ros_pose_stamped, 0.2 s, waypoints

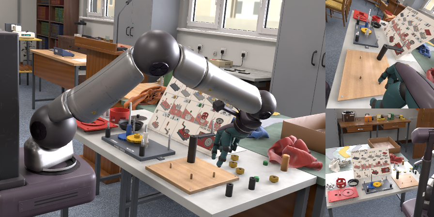R 505 -164 85, -21 12 -97, 49 87 1, 27, tips 15 18 124, 15 76 126, 7 44 74, -10 40 66, -21 39 60. Base. Camera -333 -917 489, 61 75 -23, 78 -62 8
pose: {position: {x: 0.5055, y: -0.1639, z: 0.0850}, orientation: {x: -0.253, y: -0.960, z: -0.034, w: 0.117}}
gripper: {position: 0.0268}
thumb: {thumb_x: 0.0153, thumb_y: 0.0179, thumb_z: 0.1244}
index: {index_x: 0.0151, index_y: 0.0758, index_z: 0.1258}
middle: {middle_x: 0.0066, middle_y: 0.0437, middle_z: 0.0739}
ring: {ring_x: -0.0096, ring_y: 0.0399, ring_z: 0.0659}
little: {little_x: -0.0214, little_y: 0.0386, little_z: 0.0596}
base: {forward: 0.0000, left: 0.0000, turn_left: 0.000}

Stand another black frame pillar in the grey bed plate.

pose: {position: {x: 0.5096, y: -0.2093, z: 0.0622}, orientation: {x: -0.249, y: -0.960, z: -0.032, w: 0.123}}
gripper: {position: 0.0269}
thumb: {thumb_x: 0.0153, thumb_y: 0.0176, thumb_z: 0.1244}
index: {index_x: 0.0153, index_y: 0.0762, index_z: 0.1257}
middle: {middle_x: 0.0067, middle_y: 0.0438, middle_z: 0.0735}
ring: {ring_x: -0.0096, ring_y: 0.0398, ring_z: 0.0659}
little: {little_x: -0.0212, little_y: 0.0386, little_z: 0.0595}
base: {forward: -0.0001, left: 0.0001, turn_left: 0.000}
